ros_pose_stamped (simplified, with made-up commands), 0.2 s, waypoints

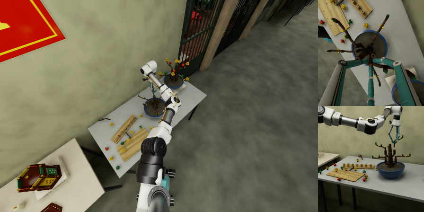R 120 -826 320, -4 13 -99, -16 -98 -12, 9, tips 0 -11 199, 10 6 199, -9 5 199. Base. Head -83 58. Camera -21 -84 1254, 6 -52 -85, -99 -12 0
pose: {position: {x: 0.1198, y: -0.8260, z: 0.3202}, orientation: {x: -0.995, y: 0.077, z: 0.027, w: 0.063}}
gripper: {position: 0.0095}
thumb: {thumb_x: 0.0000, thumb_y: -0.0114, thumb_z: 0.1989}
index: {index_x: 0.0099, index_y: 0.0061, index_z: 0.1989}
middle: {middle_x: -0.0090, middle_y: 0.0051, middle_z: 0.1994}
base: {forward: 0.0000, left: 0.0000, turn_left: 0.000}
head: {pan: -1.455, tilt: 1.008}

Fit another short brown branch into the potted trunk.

pose: {position: {x: 0.1216, y: -0.8253, z: 0.3131}, orientation: {x: -0.996, y: 0.078, z: 0.027, w: 0.046}}
gripper: {position: 0.0000}
thumb: {thumb_x: 0.0000, thumb_y: -0.0009, thumb_z: 0.1953}
index: {index_x: -0.0032, index_y: -0.0019, index_z: 0.1938}
middle: {middle_x: 0.0045, middle_y: -0.0044, middle_z: 0.1930}
base: {forward: 0.0001, left: 0.0000, turn_left: 0.000}
head: {pan: -1.454, tilt: 1.008}
